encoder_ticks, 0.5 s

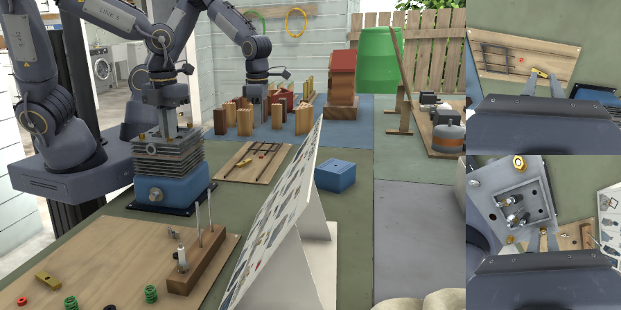R joints -17 18 14 115 -25 60 139, 354 -89 203, 0 0 -100, 100 -6 0, 13. L joints 12 25 16 104 -32 57 -147, 446 242 154, 0 0 -100, 22 -98 0, 26. Torso joints 524. Base. Camera 926 -806 462, -45 82 -34, 88 47 -5
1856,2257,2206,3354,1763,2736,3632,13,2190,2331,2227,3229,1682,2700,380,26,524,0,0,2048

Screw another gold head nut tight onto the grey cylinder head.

1855,2258,2206,3353,1764,2738,3636,28,2190,2331,2227,3229,1683,2700,380,26,524,0,0,2048
